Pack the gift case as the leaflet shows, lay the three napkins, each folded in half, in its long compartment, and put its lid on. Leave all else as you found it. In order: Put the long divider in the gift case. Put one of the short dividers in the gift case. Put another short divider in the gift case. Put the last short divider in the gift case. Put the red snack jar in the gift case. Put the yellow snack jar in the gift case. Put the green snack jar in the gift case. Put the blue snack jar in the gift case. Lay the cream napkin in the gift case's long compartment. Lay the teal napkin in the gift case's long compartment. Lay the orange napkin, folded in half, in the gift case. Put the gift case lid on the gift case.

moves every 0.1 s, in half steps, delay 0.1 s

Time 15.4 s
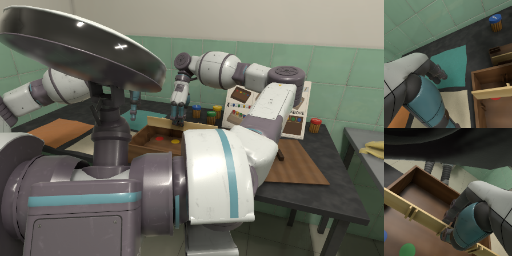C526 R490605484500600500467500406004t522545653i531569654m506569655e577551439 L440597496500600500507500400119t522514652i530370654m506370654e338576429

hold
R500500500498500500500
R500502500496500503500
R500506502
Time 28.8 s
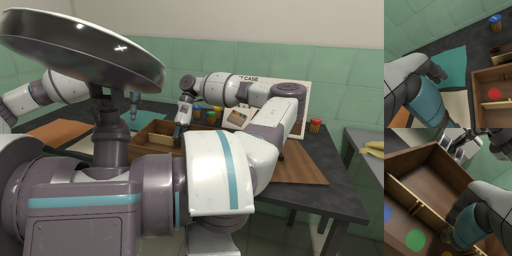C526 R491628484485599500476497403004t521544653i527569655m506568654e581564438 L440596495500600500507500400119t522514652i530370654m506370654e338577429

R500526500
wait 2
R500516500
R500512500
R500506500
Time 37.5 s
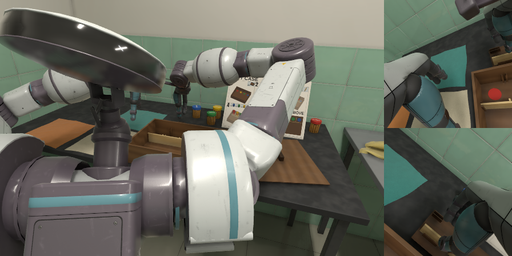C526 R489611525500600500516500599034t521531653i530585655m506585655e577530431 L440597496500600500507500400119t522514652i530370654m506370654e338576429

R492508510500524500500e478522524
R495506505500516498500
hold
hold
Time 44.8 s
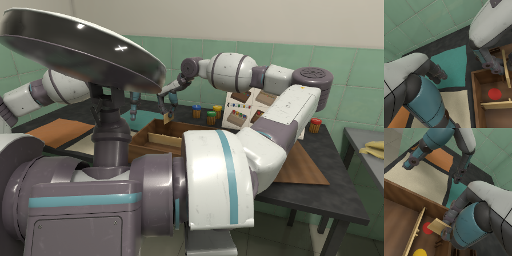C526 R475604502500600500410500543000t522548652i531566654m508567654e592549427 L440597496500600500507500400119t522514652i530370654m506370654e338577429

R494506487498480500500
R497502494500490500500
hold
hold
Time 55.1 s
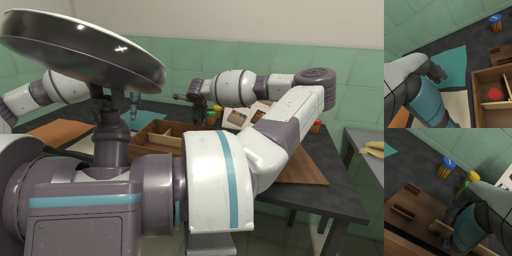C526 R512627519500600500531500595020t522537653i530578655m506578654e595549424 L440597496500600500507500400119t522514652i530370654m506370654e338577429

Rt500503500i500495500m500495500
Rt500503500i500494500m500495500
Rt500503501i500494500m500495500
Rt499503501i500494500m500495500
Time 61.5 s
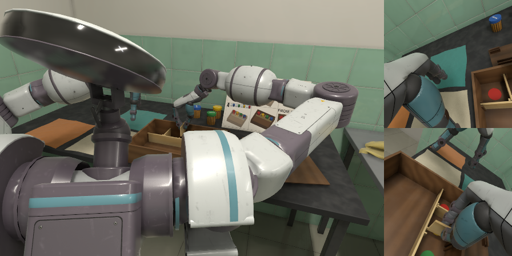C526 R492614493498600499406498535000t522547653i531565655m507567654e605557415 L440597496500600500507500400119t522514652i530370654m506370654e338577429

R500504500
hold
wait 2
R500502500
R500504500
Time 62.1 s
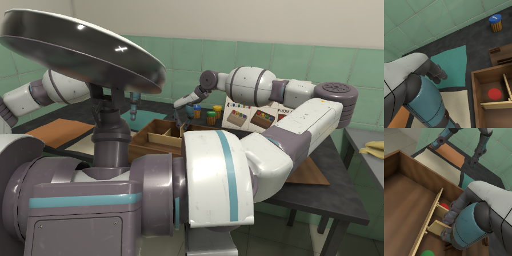C526 R492615494497600499407498536000t522547653i531565655m507567654e606558415 L440597496500600500507500400119t522514652i530370654m506370654e338577429

R500508500t506534484i497475487m500487493
R500510500
R500510500
R500510500
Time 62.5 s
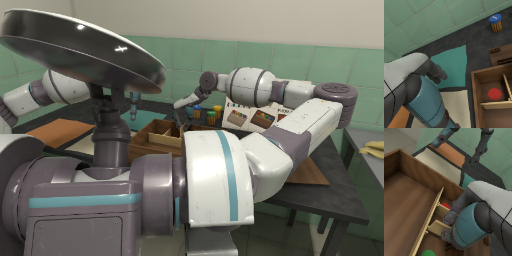C526 R492616494497600499407498536000t521546653i530565655m505566654e606558415 L440597496500600500507500400119t522514652i530370654m506370654e338577429

R500508500
R500506500
hold
R500502500
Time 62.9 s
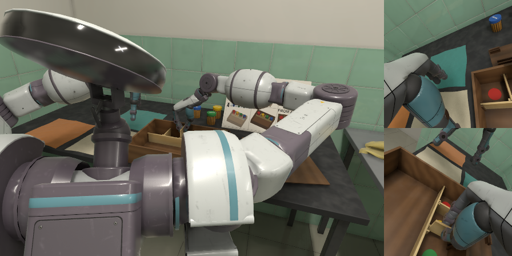C526 R492618493497600499407498536000t521546653i530565655m505566654e606558415 L440597496500600500507500400119t522514652i530370654m506370654e338577429

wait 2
R500504502
R500510502
R500516500
R500522500
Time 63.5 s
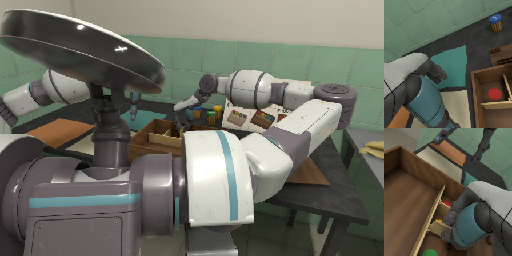C526 R492619494497600499407498536000t521546653i530565655m505566654e606559415 L440597496500600500507500400119t522514652i530370654m506370654e338577429

R500526500
R500526500
R500524500e500514502
R500520502e500514502
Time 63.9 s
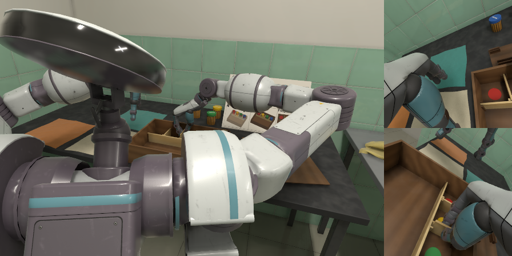C526 R492624493498600499407498536000t521546653i530565655m505566654e606560416 L440597496500600500507500400119t522514652i530370654m506370654e338577429

R500516502
R498512500
R498510500500500500500
R500508502
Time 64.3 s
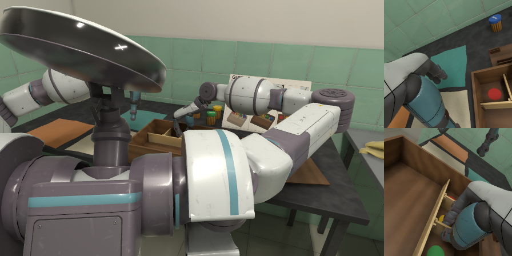C526 R492627493497600499407498536000t521546653i530564654m505566654e606562416 L440596496500600500507500400119t522514652i530370654m506370654e338576429

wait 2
R500504500t503518494i499487495m501494497
R500502500t500501500i500499500m500499500
Rt500499500i500501500m500501500
hold
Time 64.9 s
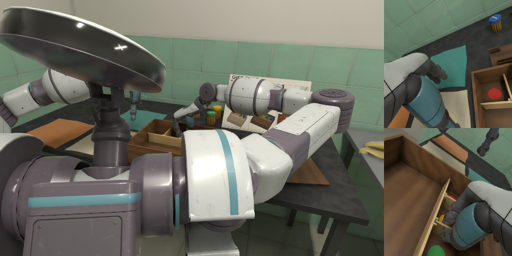C526 R492627493497600499407498536000t521545653i530565655m505566654e606562416 L440597496500600500507500400119t522514652i530370654m506370654e338576429

Rt500500499i500501499m500501499
Rm500501500
Rt500496500i500505500m500506500
R500498500t501497500i500505500m500505500
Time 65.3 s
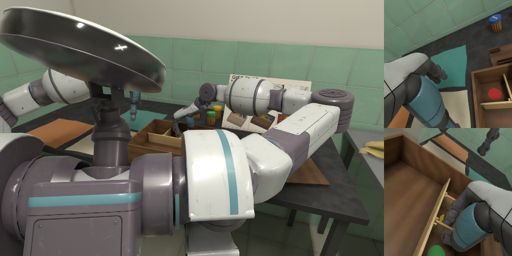C526 R492628493497600499407498536004t521543653i530567654m505568654e606562416 L440597496500600500507500400119t522514652i530370654m506370654e338576429

R500492500t501494500i500509500m500507500
R500484500t500493500i500510500m500508500
R500472500i500509500m501508500
R500460500t500499501i500503501m501503501
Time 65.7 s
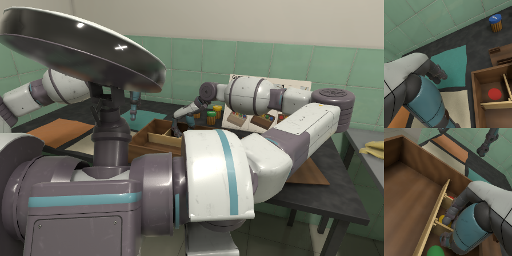C526 R492626493497600499407498536019t521537653i530576654m505576654e606562416 L440597496500600500507500400119t522514652i530370654m506370654e338576429

R500448502500502498500t500498501i500503501m501503501
R502442502500504498500t500499500i500502500
R505438503502506498500m500502500e501478494
R513444504502512498500e504480489
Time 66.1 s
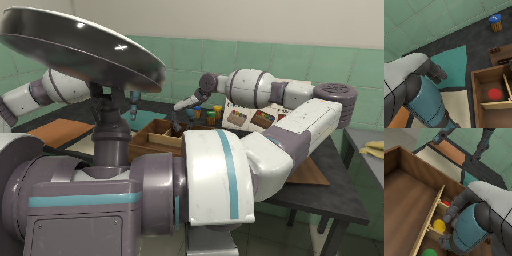C526 R492616494498600499407499537027t521534654i530582655m506582655e605557415 L440597496500600500507500400119t522514652i530370654m506370654e338576429

R519458507502520498500e509484484
R528474509500526498500
R533488512500532498500
R537494514500536500500
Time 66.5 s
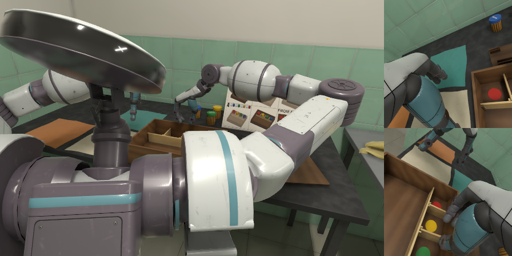C526 R496608495500600500412500548029t521534653i530582655m506582655e607554412 L440597496500600500507500400119t522514652i530370654m506370654e338577429

R539498513500536500500
R537496514500536500500
R537496514502536500500
R537496516502536500500
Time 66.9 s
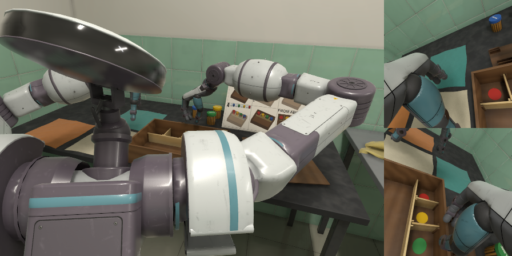C526 R504607498500600499427500569029t521534653i530582655m506582655e610552407 L440597496500600500507500400119t522514652i530370654m506370654e338577429

R539496513500536500500
R537496514500536500500e510500486
R537500514500536500500
R537504514502536500500
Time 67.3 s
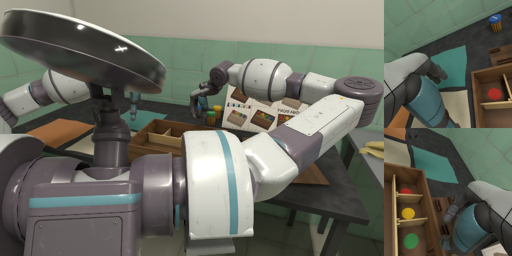C526 R512606501499600500448500585029t521534653i530582655m506582655e613551404 L440597496500600500507500400119t522514652i530370654m506370654e338577429

R537506514502536498500
R537506514500536498500
R535508514500536500500
R537510514500536500500
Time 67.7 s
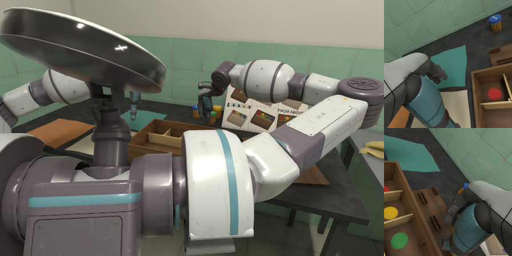C526 R519607504500600500471500596029t521534653i530582655m506582655e614550402 L440597496500600500507500400119t522514652i530370654m506370654e338576429

R537510514500536500500e502506500
R537510514500536498500
R537510514502536498500
R535510514502534498500
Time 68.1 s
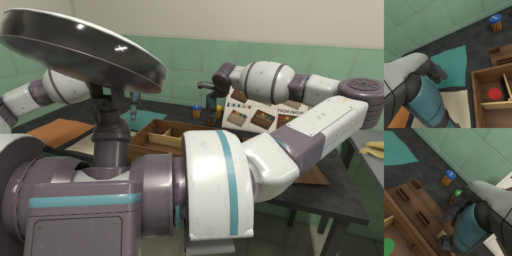C526 R527609507499600500497500600029t521534653i530582655m506582655e614551402 L440597496500600500507500400119t522514652i530370654m506370654e338577429

R535510514500534500500
R533514512500532500500
R526524510500528498500
R517536505500520498500
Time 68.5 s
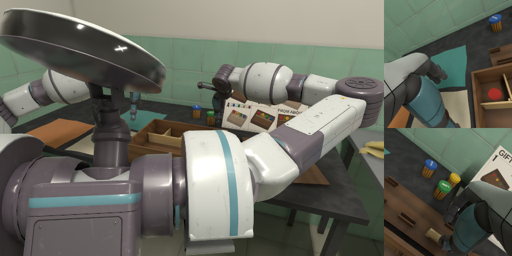C526 R534611509499600500521500598029t521534653i530582655m506582655e613550403 L440597496500600500507500400119t522514652i530370654m506370654e338577429

R507546503500512498500
R502550502500506500500
R500544500e501520506
R500536500
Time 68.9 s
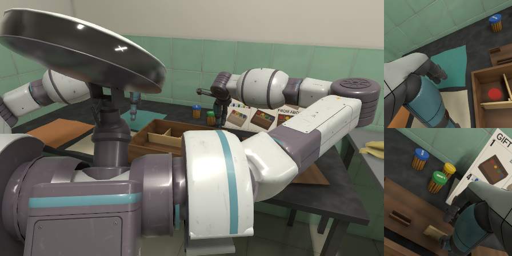C526 R536620510500600500531500595029t521534653i530582655m506582655e612552405 L440597496500600500507500400119t522514652i530370654m506370654e338577429

R500530500
R500524500
R500516500
R500508500
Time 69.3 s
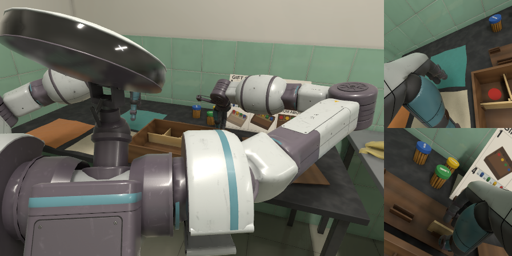C526 R537626510500600500531500595029t521534653i530582655m506582655e612555406 L440597496500600500507500400119t522514652i530370654m506370654e338576429

R500504500
hold
Rt500501500i500499500m500499500
Rt500505500i500496500m500495500
